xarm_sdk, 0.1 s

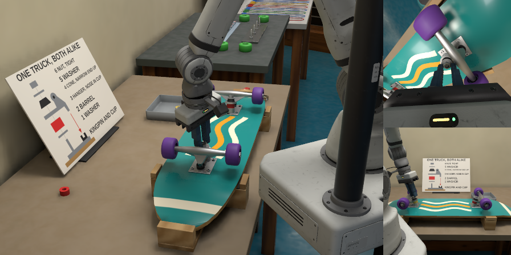R 302 279 957, 20 -16 -97, -28 94 -21, 17. Base. Camera -651 718 1489, 83 -36 -43, -41 -91 -3
arm.set_servo_cartesian([302.2, 278.6, 957.4, -167.6, 8.1, -161.5])
arm.set_gripper_position(132)
base.move(0.0, 0.0, 0.0)

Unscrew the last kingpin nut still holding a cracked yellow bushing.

arm.set_servo_cartesian([302.7, 277.7, 965.2, -171.1, 11.9, -181.6])
base.move(-0.1, 0.0, 0.0)
